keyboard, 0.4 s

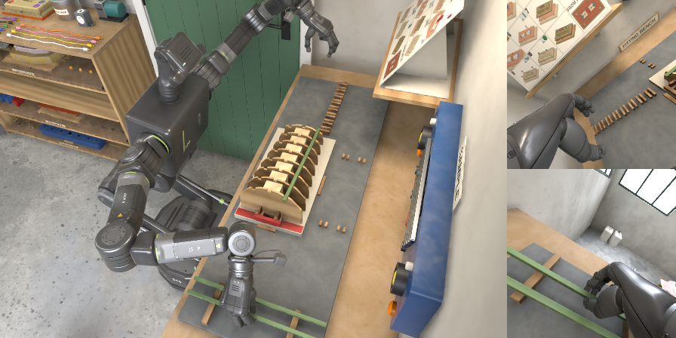R -85 1023 375, 16 99 -6, -36 0 -93, 5, tips 15 36 124, 24 57 125, 6 57 125, -10 40 63, -21 39 57. L 174 828 1243, 0 100 4, -93 -2 37, 62, tips 15 -8 124, 24 -85 126, 7 -85 126, -10 -40 66, -21 -39 59. Base. Camera 1071, -6 76 65, 100 8 0

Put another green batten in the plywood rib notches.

R> d2 r28 w14 q2 x5 index -1 -1 0 middle 0 -1 0 ring 0 0 -3 little 1 1 -2
